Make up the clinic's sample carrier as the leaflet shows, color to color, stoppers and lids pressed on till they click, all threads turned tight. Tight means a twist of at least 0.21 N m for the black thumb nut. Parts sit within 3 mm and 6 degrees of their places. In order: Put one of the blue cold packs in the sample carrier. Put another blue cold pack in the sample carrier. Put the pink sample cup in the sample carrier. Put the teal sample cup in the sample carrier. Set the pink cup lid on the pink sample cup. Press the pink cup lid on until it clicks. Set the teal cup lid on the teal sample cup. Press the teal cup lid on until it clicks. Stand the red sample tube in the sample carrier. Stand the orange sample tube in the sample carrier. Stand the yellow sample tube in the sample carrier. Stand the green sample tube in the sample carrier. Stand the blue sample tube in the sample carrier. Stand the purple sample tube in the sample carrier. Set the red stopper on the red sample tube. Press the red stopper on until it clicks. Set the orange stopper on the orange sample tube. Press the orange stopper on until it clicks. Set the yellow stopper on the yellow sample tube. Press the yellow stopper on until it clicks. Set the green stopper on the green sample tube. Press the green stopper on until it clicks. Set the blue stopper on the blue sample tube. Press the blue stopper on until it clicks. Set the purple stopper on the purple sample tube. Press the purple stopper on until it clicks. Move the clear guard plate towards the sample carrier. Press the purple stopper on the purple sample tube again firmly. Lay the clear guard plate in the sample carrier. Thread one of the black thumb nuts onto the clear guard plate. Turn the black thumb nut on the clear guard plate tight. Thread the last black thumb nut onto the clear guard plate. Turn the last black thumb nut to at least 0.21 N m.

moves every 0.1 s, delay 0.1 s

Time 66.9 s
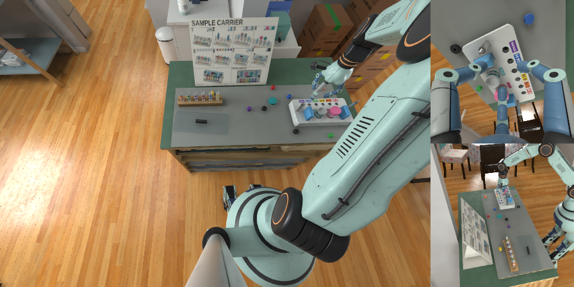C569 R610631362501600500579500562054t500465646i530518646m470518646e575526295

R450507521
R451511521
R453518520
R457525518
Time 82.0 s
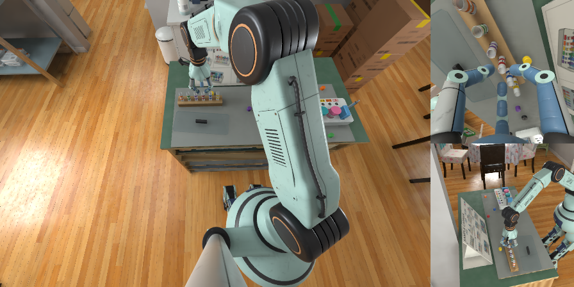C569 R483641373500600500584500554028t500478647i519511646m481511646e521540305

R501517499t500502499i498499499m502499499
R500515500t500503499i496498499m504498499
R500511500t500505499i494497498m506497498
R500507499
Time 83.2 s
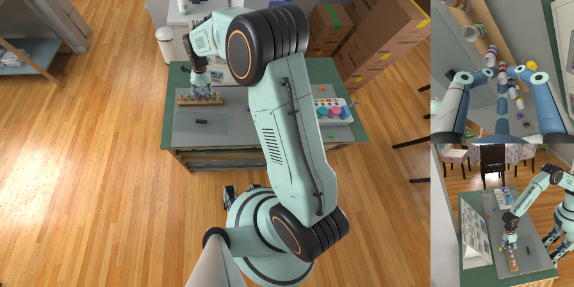C569 R483648373500600500584500554014t500486647i513508647m487508647e520543307

Rt500501499i499499499m502499499
Rt500503498i495497497m506497497
Rt500507496i491495494m510494494
Rt500508496i490495494m510494494
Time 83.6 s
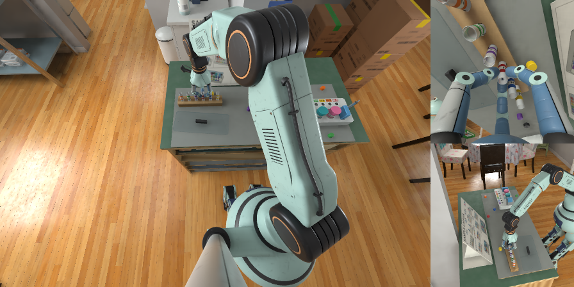C569 R483648373500600500584500554011t500486647i512507646m488507647e520543307

Ri491495495
hold
hold
R500489500500499499500
R500477500
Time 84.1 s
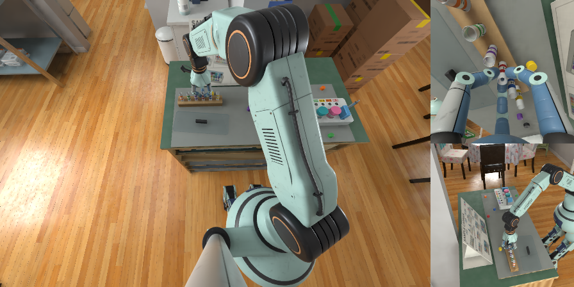C569 R484647373500600500584500555010t500487646i512507646m489507646e520542306

R500467500
R500459500
R500451500
R504450500
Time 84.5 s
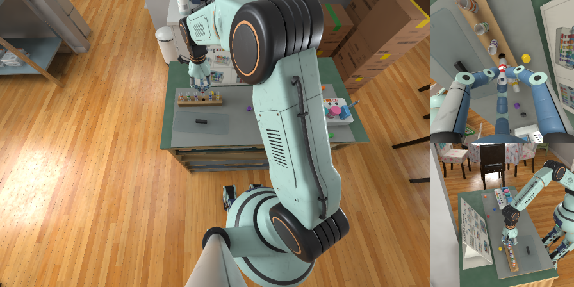C569 R484631373500600500583500555010t500487646i512507646m489507646e522535302

R523468499
R544489498500499500500
R554499498499498500500
R555500497
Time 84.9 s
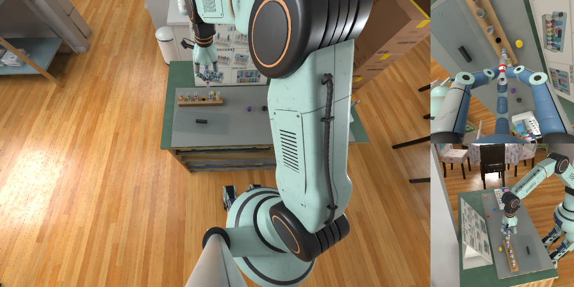C569 R497620372500600500583500556010t500487646i512507646m489507646e531528297

R554500497500499500500
R554500497500498499500
R554500497
R555500498500499499500
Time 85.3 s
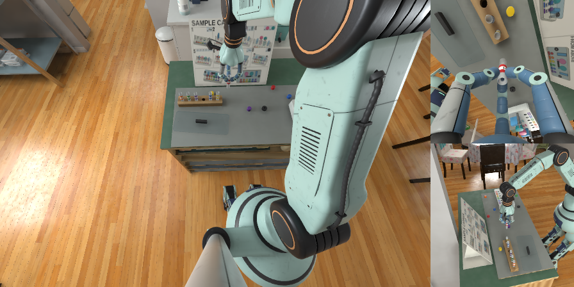C569 R521620371500600500581500558010t500487646i512507646m489507646e541522294

R554500498500498500500
R554500497
R554500497500499499500
R554500497499499499500
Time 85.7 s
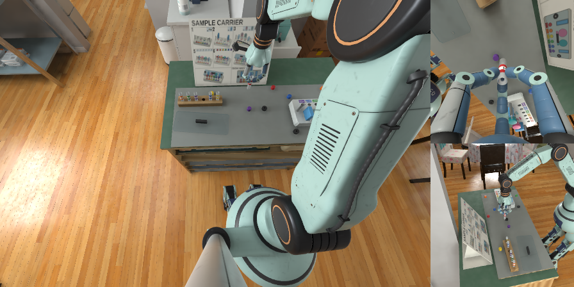C569 R545620370500600501580500560010t500487646i512507646m489507646e550520292

R554500497499498499500
R554500498i493494496m509494495
R553500497500499499500
R553500497500498500500
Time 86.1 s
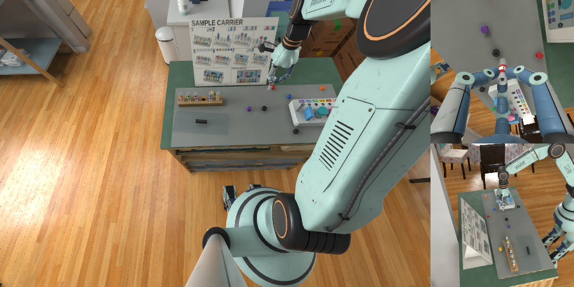C569 R569620369500600500579500562010t500487646i512507646m489507646e559520292

R554500498
R555500498500499499500
R553500497500499499500
R553500497500498499500
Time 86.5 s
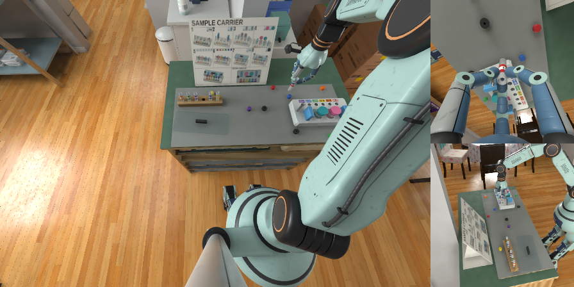C569 R593620368500600500577500563010t500487646i512506646m489507646e568523293

R554500497
R555501497500499499500
R554501497500499500500
R553502498500498500500i492496496
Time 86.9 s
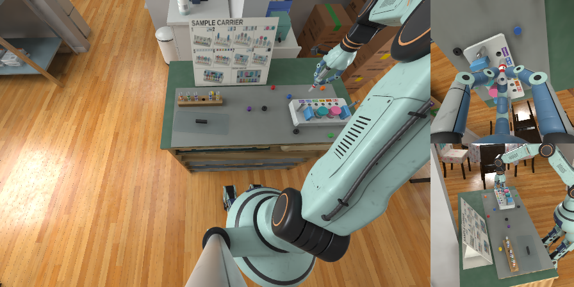C569 R617620366500600500576500565010t500487646i512506646m489507646e579528296

R553504498
R554507497500499499500
R552512497500499499500
R551517498500499499500
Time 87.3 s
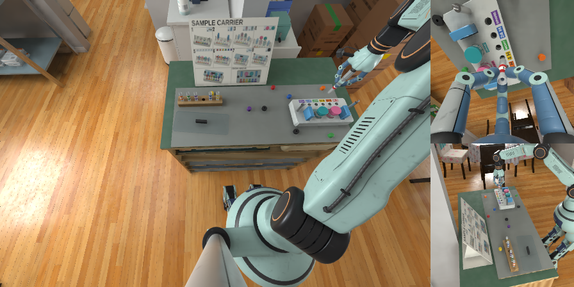C569 R641622365500600500574500567010t500487646i512507646m489507646e593539299

R541523498500498499500
R531527498
R519526499
R509522500
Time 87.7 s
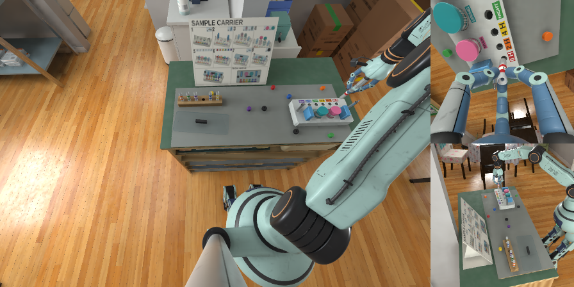C569 R658633364500600500573500568010t500487646i512507646m489507646e602551301

R502512500
hold
hold
R500500501
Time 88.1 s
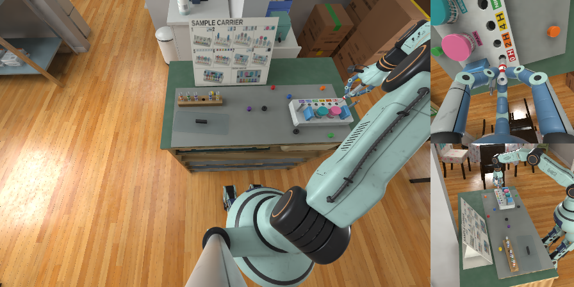C569 R659637364501600500573500568010t500487646i512507646m489507646e603552302

hold
hold
hold
R499502499
R499504499499499500500
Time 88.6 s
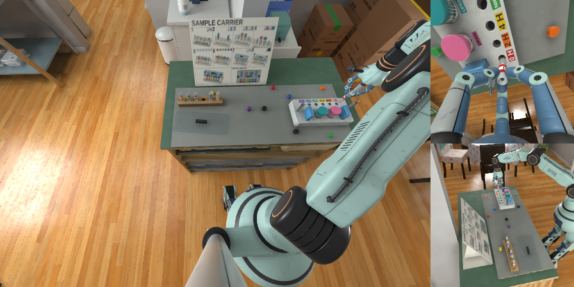C569 R659637364501600500573499568010t500487646i512507646m489507646e603552302

R500505500
R500505500
R500505500
R500506500
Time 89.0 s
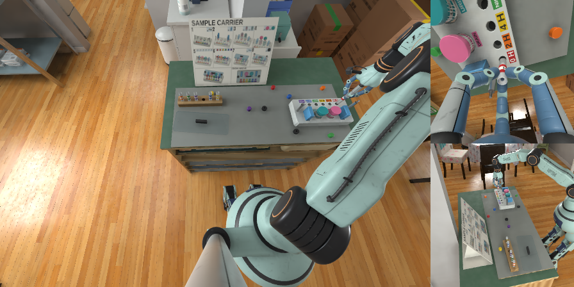C569 R659639364501600499572500569010t500487646i512507646m489507646e603553303

R500506500
R500506500
R500506500i493495496m508493494
R500506500
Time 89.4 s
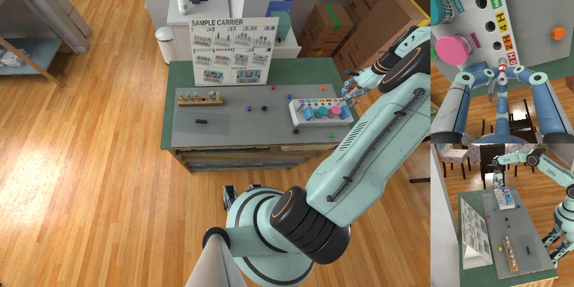C569 R659642364501600499572500569010t500487646i512507646m489507646e603554303

R500505500
R500505500
R500505500
R500506500m509495495
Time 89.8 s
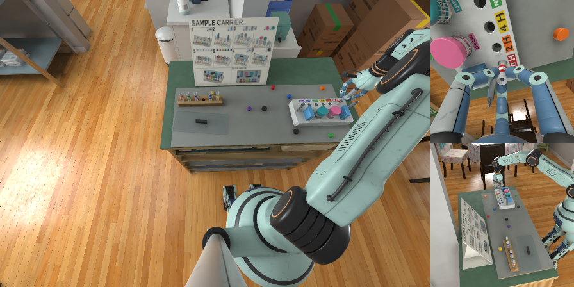C569 R659644364501600499572500569010t500487646i512507646m488506646e604555303

R500506500
R500506500t500506497i495496497m506496497
Rt500502499i498499499m502498499
Rt500499500i501501500m499500500
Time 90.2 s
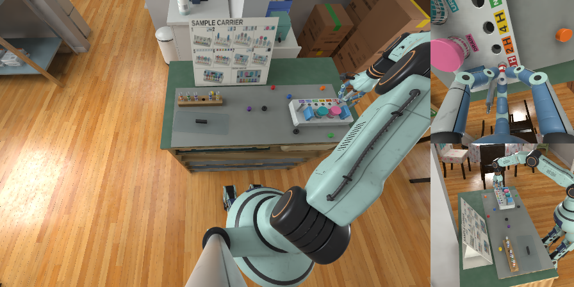C569 R659647364501600499572500569011t500487646i512507646m488506646e604556304

Rt500497500i503502500m497501500
Rt500496500i503502500m497502500
hold
Rt500497500m498501500
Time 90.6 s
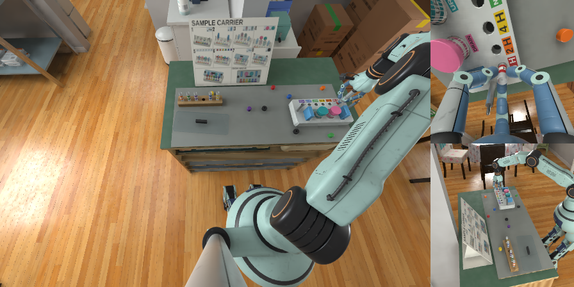C569 R659647364501600499572500569017t500483646i515509646m486508646e604556304

Ri501501500m498501500
Ri501500500
R500499500
R500495500m499501500
R500491500
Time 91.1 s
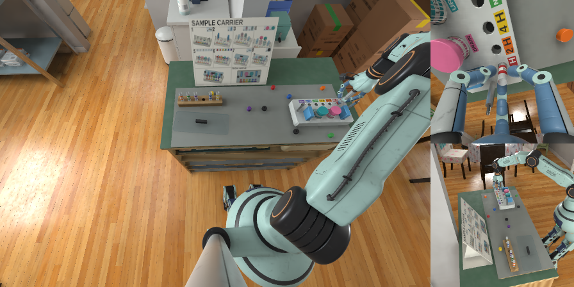C569 R659647364501600499572500569021t500481646i516509646m484509646e604556304

R500486500
R497482500
R481479500500497500500
R462481501500494501500
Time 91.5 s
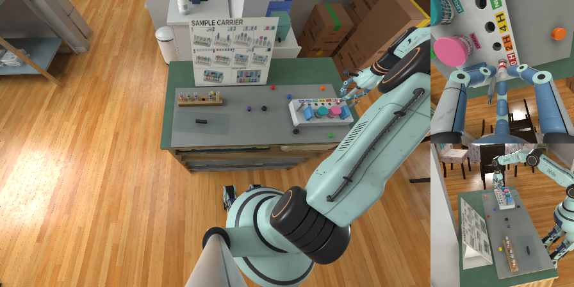C569 R657640364501600499572500569022t500481646i516509646m483510646e600550302

R450487502500492500500
R446495503500492500500
R446499503500492501500
R446500502500492501500
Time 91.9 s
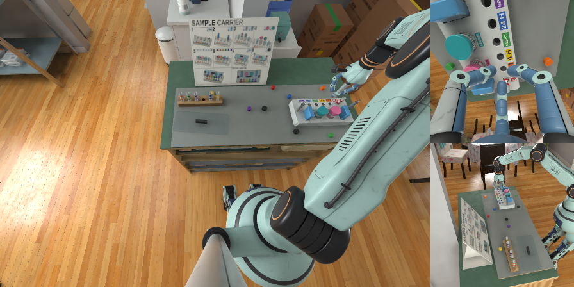C569 R636635365501600500564499577022t500481646i516509646m483510646e588537300

R445499502500492501500
R445499502500492500500
R445500502500492500500
R446500502500492501500
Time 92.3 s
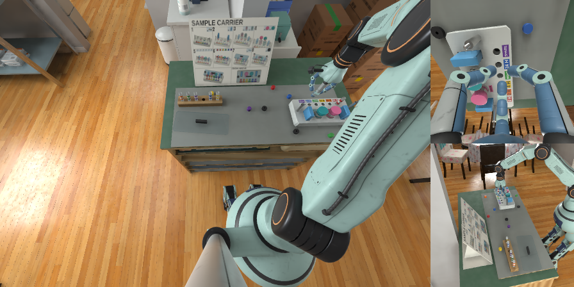C569 R611635366501600500553499585022t500481646i516509646m483510646e575529299

R447500502500492501500
R446500502500492501500
R446500503500492501500
R445499503500492501500
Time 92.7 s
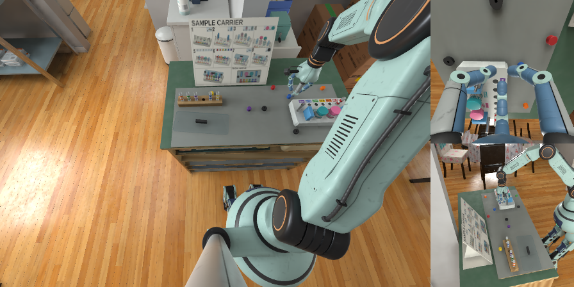C569 R587636367501600501543499591022t500481646i516509646m483510646e564525297

R446500502499492501500
R446500502500492500500
R447500502500492500500
R446500502500492501500
